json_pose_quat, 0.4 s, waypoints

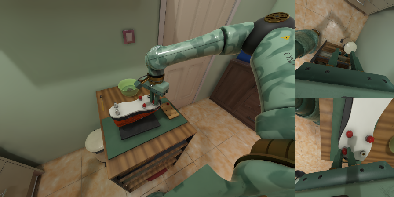R 454 -223 210, 0 0 -100, 93 38 0, 16. L 476 413 262, 13 5 -99, 97 18 14, 34. Base. Head -26 43. Camera 152 -37 553, 66 -33 -68, -44 -90 0
{"right": {"position": [0.454, -0.223, 0.210], "rotation": [0.001, -0.557, -0.831, -0.001], "gripper": 0.016}, "left": {"position": [0.476, 0.413, 0.262], "rotation": [0.032, 0.637, 0.767, 0.063], "gripper": 0.034}, "base": [0.000, 0.000, 0.000], "head": [-0.458, 0.744]}

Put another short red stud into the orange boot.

{"right": {"position": [0.454, -0.221, 0.211], "rotation": [0.001, -0.554, -0.833, -0.001], "gripper": 0.026}, "left": {"position": [0.475, 0.414, 0.262]}}
